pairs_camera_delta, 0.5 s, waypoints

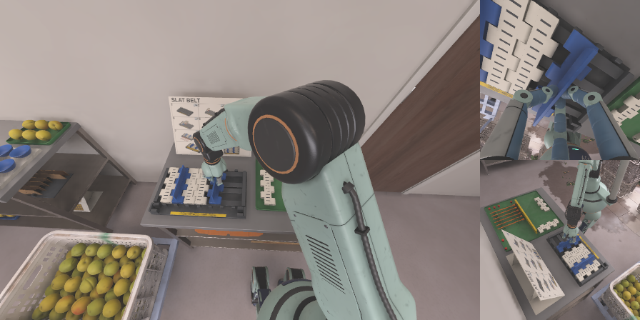R -101 88 696, -2 61 79, 100 4 -1, 2, tips 0 -12 146, 5 5 145, -6 4 146. Base. Head 2 53. Camera 1498, 0 -61 -80

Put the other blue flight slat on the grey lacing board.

position x=+0 y=+1 z=+2 rotation rx=+0.2 ry=-0.3 rz=+0.2 grip=+4 thumb thumb_x=+0 thumb_y=+16 thumb_z=-10 index index_x=-17 index_y=-12 index_z=-13 middle middle_x=+15 middle_y=-13 middle_z=-12 | base forward=+0 left=+0 turn_left=+0.0
